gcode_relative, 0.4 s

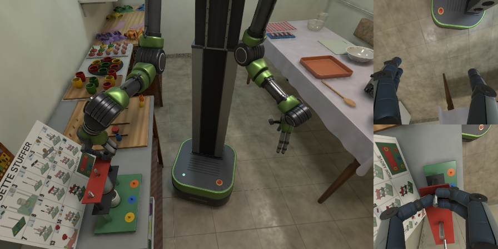R 589 -294 212, 0 0 -100, -23 97 0, 2, tips 0 -12 129, 12 8 131, -12 8 131. L 171 390 24, 0 0 -100, -100 0 0, 126, tips 0 75 145, 12 -74 147, -12 -74 147. Base. Camera 941 119 809, -69 -19 -70, -25 97 -2

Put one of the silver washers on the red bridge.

T1 G91 G1 X0.0 Y0.0 Z0.0 A0.0 B0.0 C0.0 S6.3
T1 M100 (thumb) 0.0 -3.9 0.2
T1 M100 (index) 0.0 3.6 -0.1
T1 M100 (middle) 0.0 3.6 0.1
